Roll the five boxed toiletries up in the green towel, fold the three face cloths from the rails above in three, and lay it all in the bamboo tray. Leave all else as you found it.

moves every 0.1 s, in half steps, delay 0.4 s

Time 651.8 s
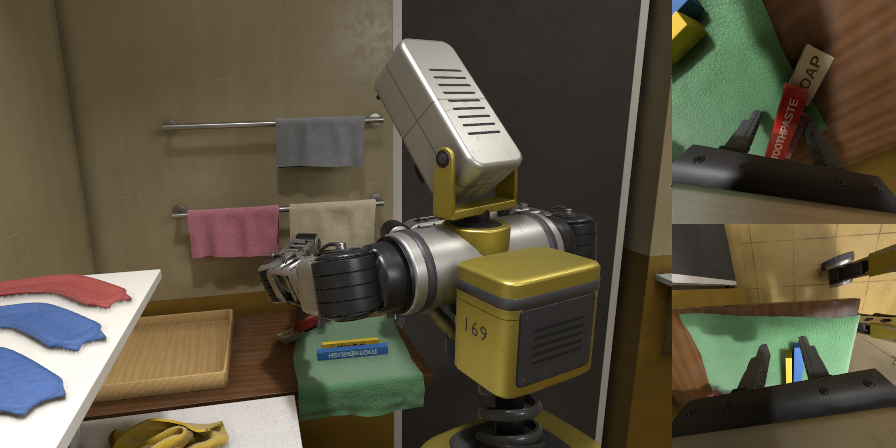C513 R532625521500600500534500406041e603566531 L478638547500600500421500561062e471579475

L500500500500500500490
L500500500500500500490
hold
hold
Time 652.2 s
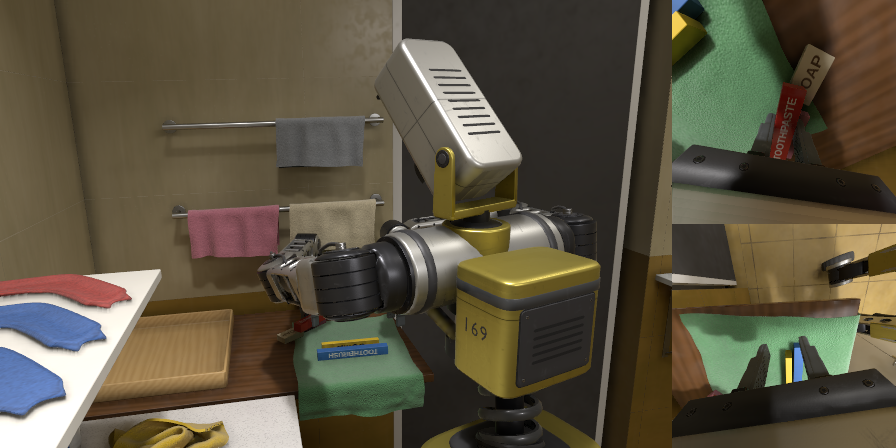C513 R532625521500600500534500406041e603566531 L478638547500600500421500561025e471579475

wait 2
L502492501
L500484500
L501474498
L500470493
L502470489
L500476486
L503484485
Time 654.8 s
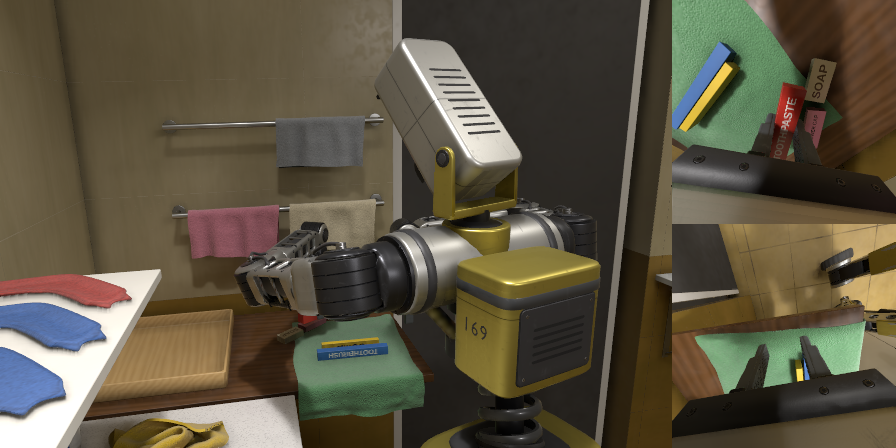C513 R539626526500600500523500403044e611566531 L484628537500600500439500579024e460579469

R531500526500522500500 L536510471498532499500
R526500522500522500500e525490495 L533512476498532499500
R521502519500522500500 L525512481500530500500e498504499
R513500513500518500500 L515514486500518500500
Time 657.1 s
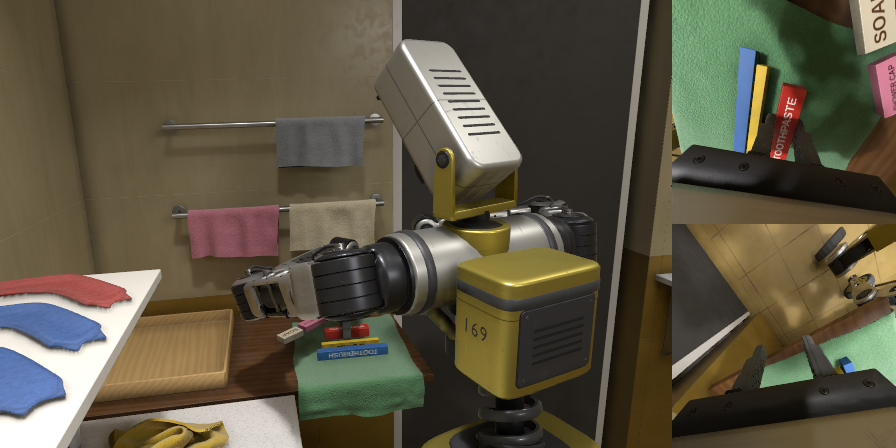C513 R552626537500600500486500401051e624565528 L502637525500600500487500599024e459585466

L500508500
hold
hold
hold
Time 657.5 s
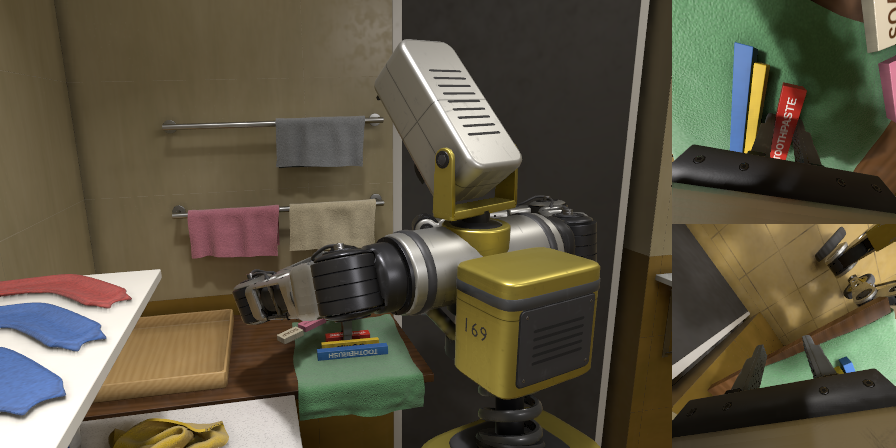C513 R552626537500600500486500401051e624565528 L502641524500600500487500599024e460587466

L500500500500500500510
L500500500500500500504
hold
hold
hold
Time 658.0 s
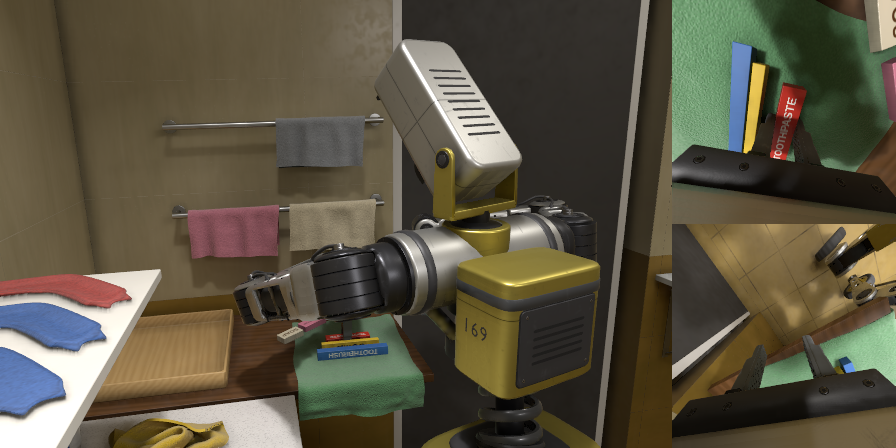C513 R552626537500600500486500401051e624565528 L502641524500600500487500599029e460587466

hold
L500494500
L500486500
L500476500
L500472500
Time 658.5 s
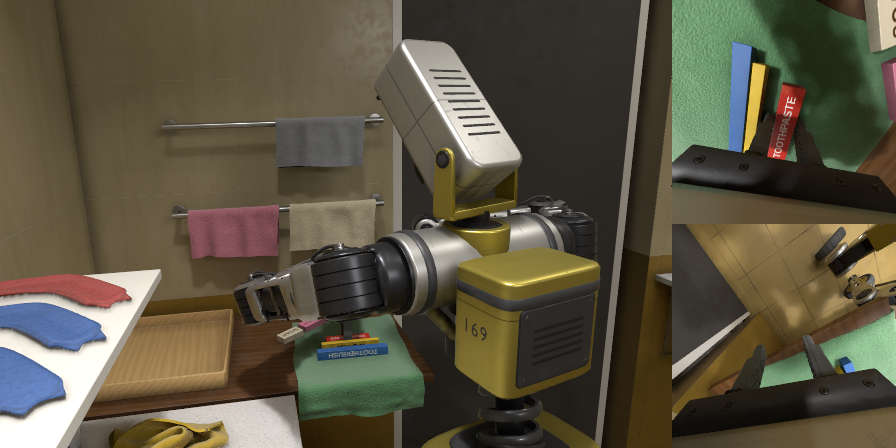C513 R552626537500600500486500401051e624565528 L502641524500600500487500599028e460587466

L499472502
L498474503502502501507
L489476505506512506500
L477478506510522514507
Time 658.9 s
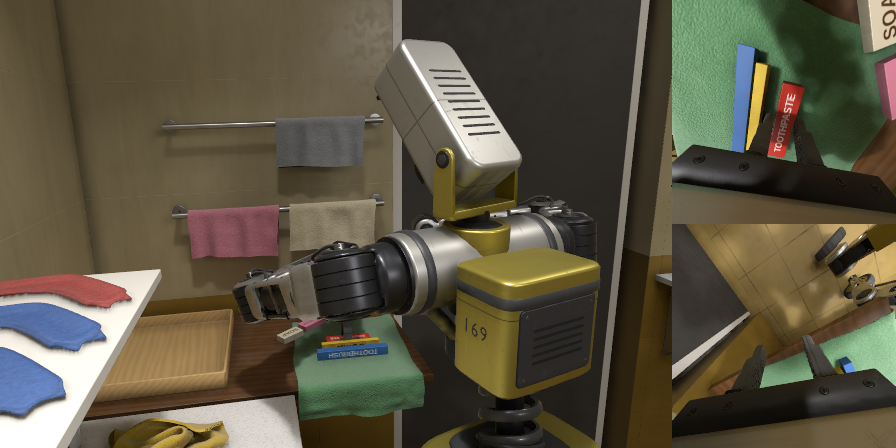C513 R552626537500600500486500401051e624565528 L502637524500600500487500599028e459585466

L462482506510526517500
L454484507512528515506
L451486508512528515500
L451488508510528517505
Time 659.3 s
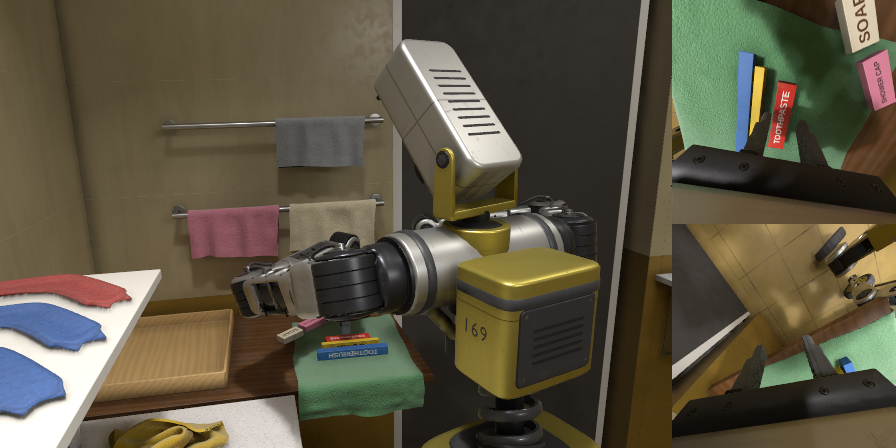C513 R552626537500600500486499401051e624565528 L500632525497600503493497600042e459583467

L456492509511526519500
L463498509510522521503
L467500509510520524500
L467498509510520524504
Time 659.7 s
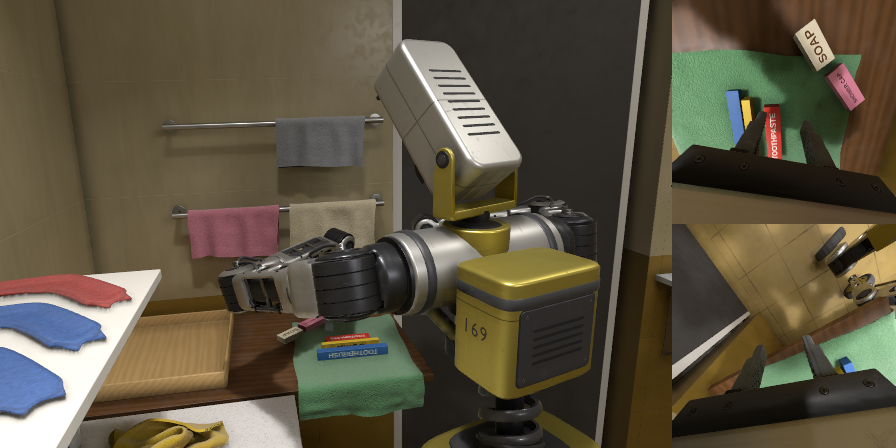C513 R552626537500600500486499401051e624565528 L490629527487598513514489598053e453579464

L468498508510520524500
L470500509510520524504
L472502510509520526500
L473500508509520526504
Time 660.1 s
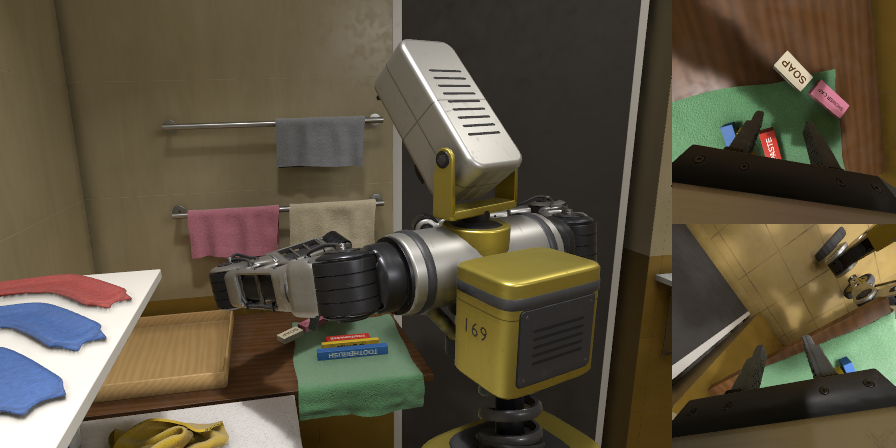C513 R552626537500600500486499401051e624565528 L482628529474594524532485593060e450577461

L474500509509522526500
L474500509510520524500
L478502511510518524500
L478504511509516523504
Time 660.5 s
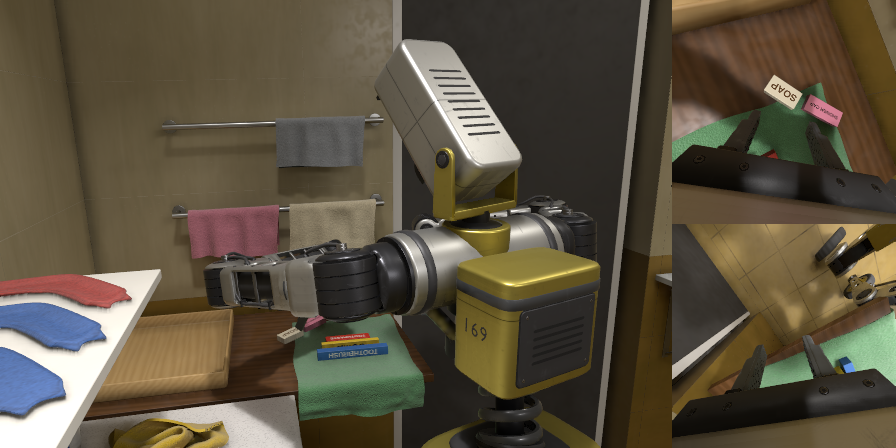C513 R552626537500600500486499401051e624565528 L476628531462586535549486586068e448575459

L478510511507514522500
L479516513505512521500e502500501
L482520512505508521500e506500506
L486518510506508516500e505506503
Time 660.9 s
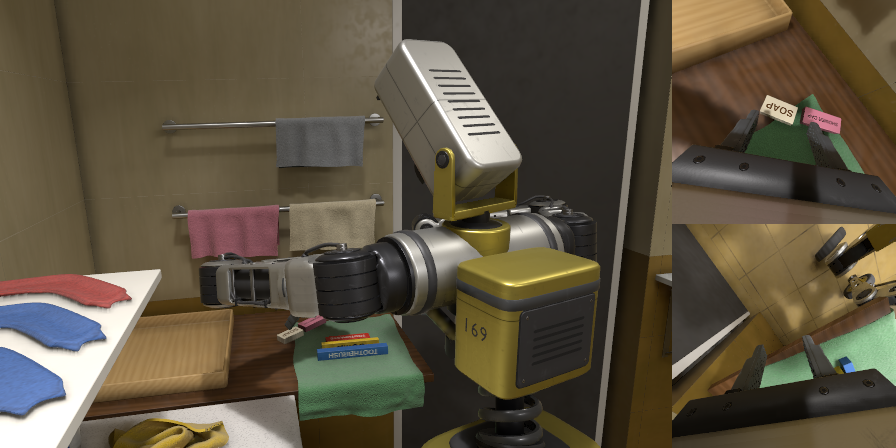C513 R552626537500600500486500401051e624565528 L471628533454575547563490577072e446575457

L490516508504506512500
L494512506502504508500
L498506503
hold
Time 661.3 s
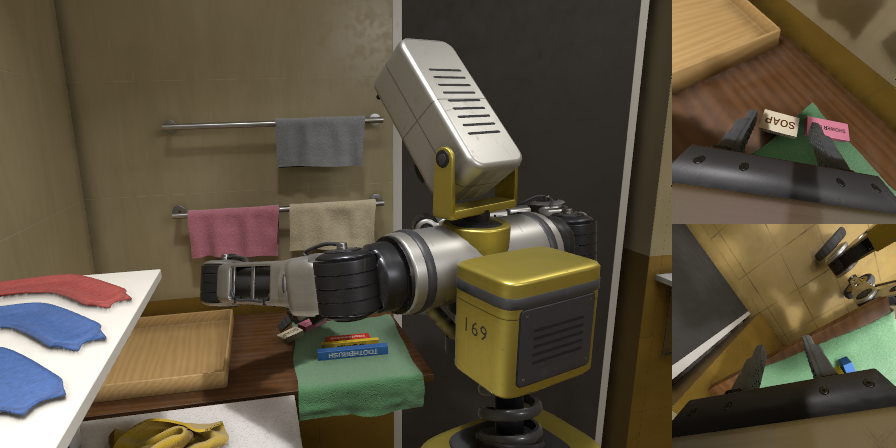C513 R552626537500600500486500401051e624565528 L466632536447564555571498571072e446575458

hold
hold
hold
L502504497
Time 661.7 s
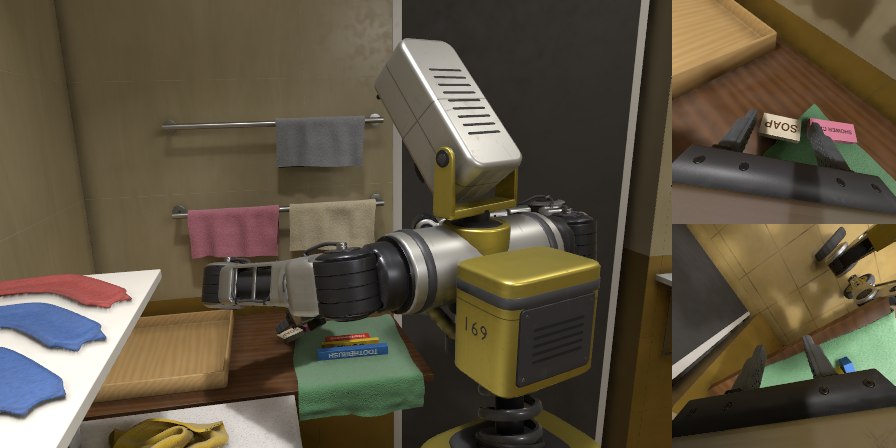C513 R552626537500600500486500401051e624565528 L465634536445562557572500569072e447576458

L504510493501502498500
L507516490
L508518488503502499497
L507518490504502498497
L503516495502502497500
L497514501
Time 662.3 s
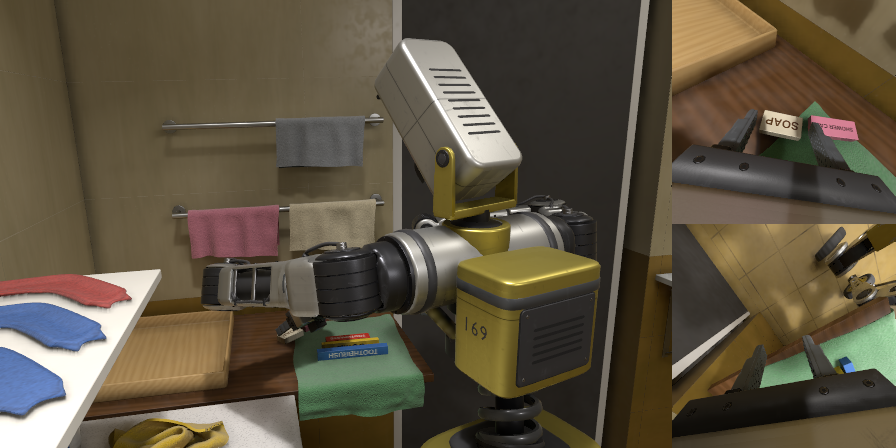C513 R552626537500600500486499401051e624565528 L466635536446562557572499569072e446577457

L495514504
L494510506
L494504508
L494500508
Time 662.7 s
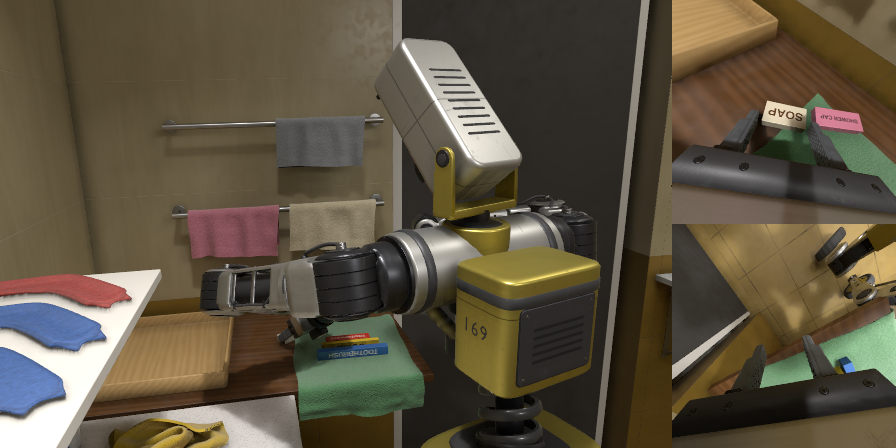C513 R552626537500600500486500401051e624565528 L467639534448562559573497568069e446579456

L494500508
L494500506
L495500504
hold
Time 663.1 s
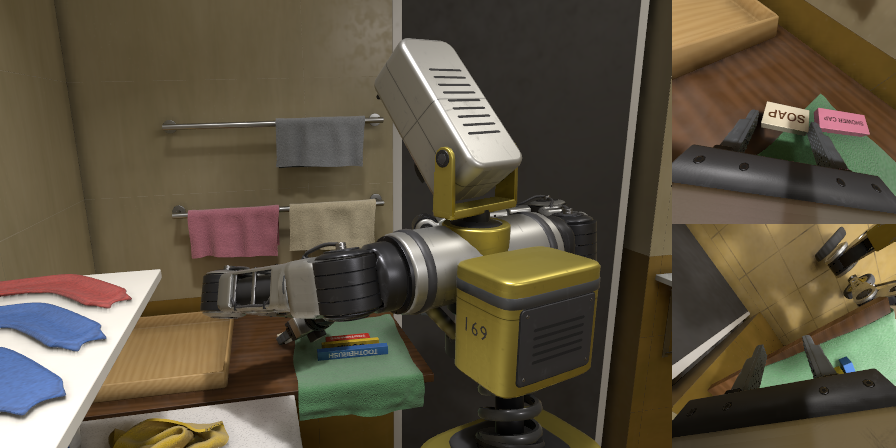C513 R552626537500600500486500401051e624565528 L466640535448562559573497568069e446580456

hold
hold
L500500500500500500495
hold
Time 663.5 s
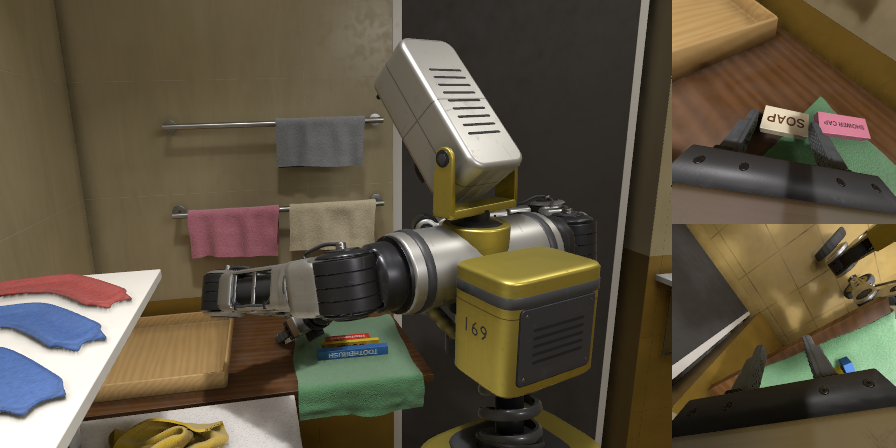C513 R552626537500600500486500401051e624565528 L465640536448562559573497568069e446580456

hold
L500500500500500500495
hold
L500500500500500500495
hold
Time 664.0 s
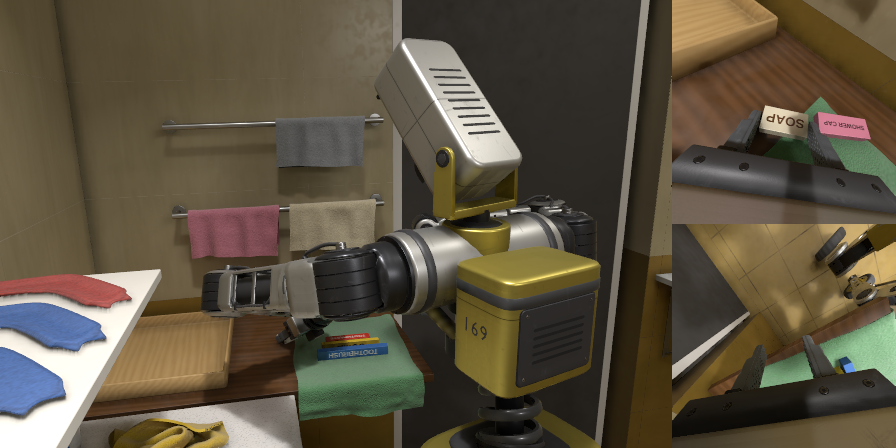C513 R552626537500600500486500401051e624565528 L465640536448562559573497568064e446580456

L500500500500500500495
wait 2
L500496500
L501490498
L501482498
L502478497
L503474495498502499500
L506472494495502497500
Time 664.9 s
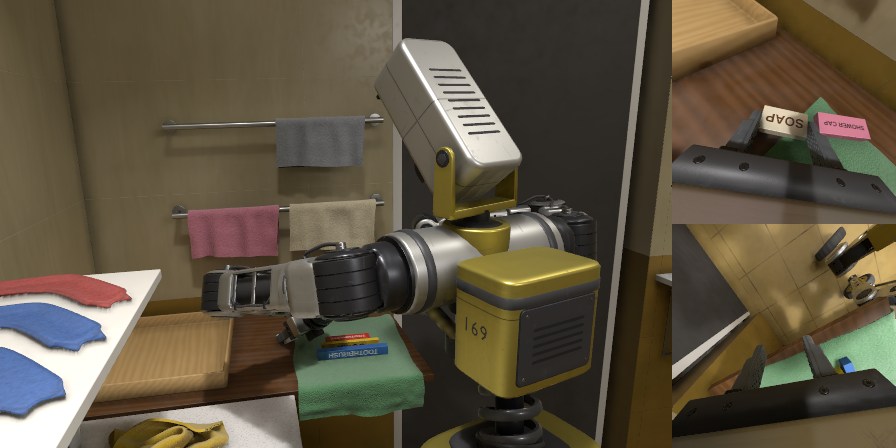C513 R552626537500600500486500401051e624565528 L465640536448562559573497568061e446580456

L510472492486506493500
L515474488476510489500
L520472485474512485500
L523474484472512484500
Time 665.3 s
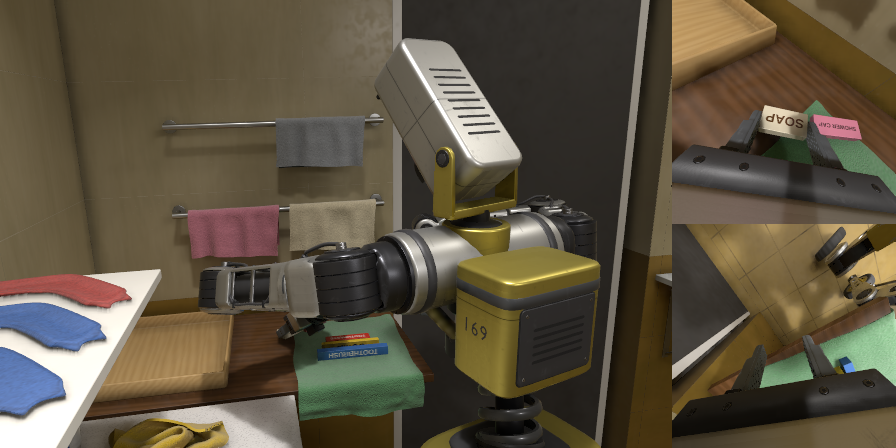C513 R552626537500600500486499401051e624565528 L465635536449562559574497567061e445576455

L525478485472512484500
L523484484472510484500
L520490485471512485500
L519494486471512485500
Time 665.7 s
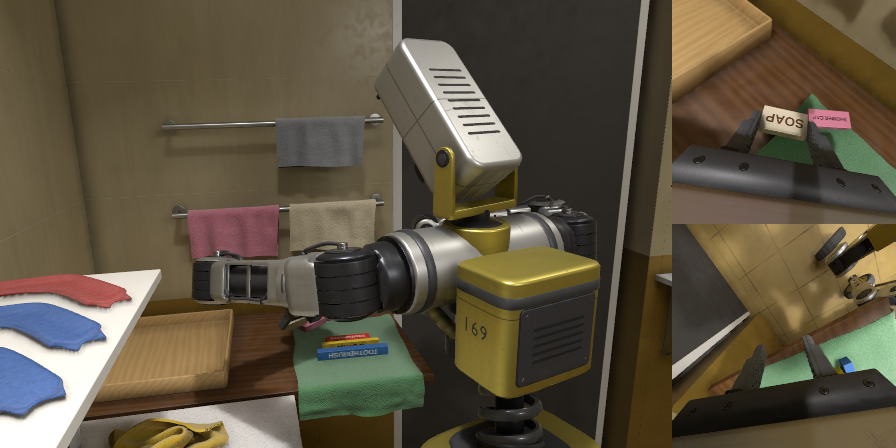C513 R552626537500600500486500401051e624565528 L469629533459576551578500562061e442570455

L518494488474512485500
L516496487474512485500
L516496487474512485500
L516496487472512484500
